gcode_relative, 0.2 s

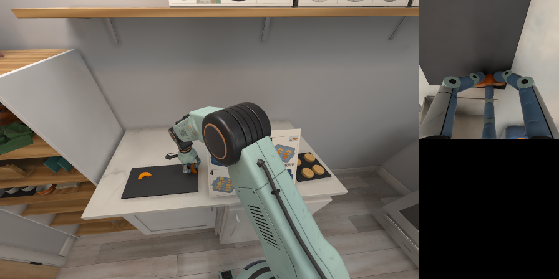R 499 261 28, 1 -8 -100, 91 -42 4, 21, tips 0 -18 146, 17 9 146, -15 9 145. Base. Camera 51 202 656, 72 -7 -69, -9 -100 0

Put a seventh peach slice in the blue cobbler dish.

G91 G1 X1.7 Y1.5 Z0.1 A0.6 B0.8 C9.1 S18.3
